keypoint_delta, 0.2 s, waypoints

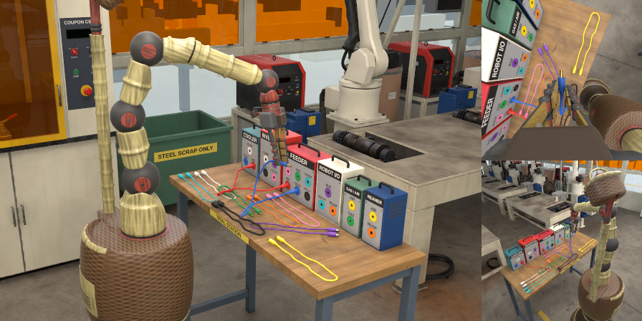R 142 673 1909, 18 98 -8, -61 5 -79, 14. Base. Camera 958, 0 34 94, 100 -1 0

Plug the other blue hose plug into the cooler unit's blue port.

R491457523491500492511498512 B500500500
